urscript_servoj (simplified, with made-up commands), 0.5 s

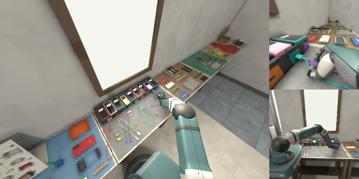R joints -45 75 72 -24 57, 565 562 2, -1 71 -71, 100 5 4, 11, tips 17 29 107, 17 65 108, 6 43 74. Torso joints 698. Base. Head 52 50. Camera -14 233 825, 40 51 -77, 79 -62 0
servoj([-0.7900, 1.3138, 1.2520, -0.4214, 1.0022])
rq_move(226)
set_thumb([0.017, 0.029, 0.107])
set_index([0.017, 0.065, 0.108])
set_middle([0.006, 0.043, 0.074])
set_torso([0.698])
set_base([0.000, 0.000, 0.0000])
set_head([0.9080, 0.8726])

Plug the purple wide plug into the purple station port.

servoj([-0.7939, 1.3253, 1.2423, -0.4154, 1.0166])
rq_move(224)
set_thumb([0.017, 0.028, 0.107])
